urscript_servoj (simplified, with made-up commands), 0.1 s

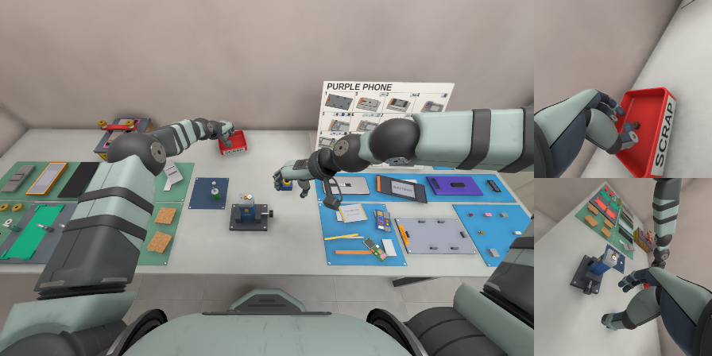R joints 134 40 52 129 29 -6 -63, 401 -63 171, -1 0 -100, 43 90 0, 52, tips 12 7 105, 20 71 106, 5 71 105, -8 34 55. L joints 97 6 12 46 -9 -9 -25, 734 151 30, 17 -7 -98, -92 34 -18, 8, tips 15 -25 90, 14 -55 92, 5 -37 60, -8 -34 53. Torso joints 750. Base. Head 0 55. Camera 128 -1 622, 57 0 -82, 0 -100 0
right: servoj([2.3322, 0.6981, 0.9038, 2.2524, 0.5025, -0.1072, -1.1065])
right: rq_move(92)
right: set_thumb([0.012, 0.007, 0.105])
right: set_index([0.020, 0.071, 0.106])
right: set_middle([0.005, 0.071, 0.105])
right: set_ring([-0.008, 0.034, 0.055])
left: servoj([1.7009, 0.1000, 0.2151, 0.8052, -0.1498, -0.1528, -0.4336])
left: rq_move(230)
left: set_thumb([0.015, -0.025, 0.090])
left: set_index([0.014, -0.055, 0.092])
left: set_middle([0.005, -0.037, 0.060])
left: set_ring([-0.008, -0.034, 0.053])
set_torso([0.750])
set_base([0.000, 0.000, 0.0000])
set_head([-0.0013, 0.9606])

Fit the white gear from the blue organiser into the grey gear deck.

right: rq_move(90)
right: set_index([0.019, 0.071, 0.106])
right: set_ring([-0.008, 0.033, 0.056])
left: servoj([1.8125, 0.1226, 0.1899, 0.9844, -0.1628, -0.1123, -0.4570])
left: rq_move(226)
left: set_thumb([0.015, -0.024, 0.090])
left: set_middle([0.005, -0.037, 0.061])
left: set_ring([-0.008, -0.034, 0.055])
set_head([0.0007, 0.9599])
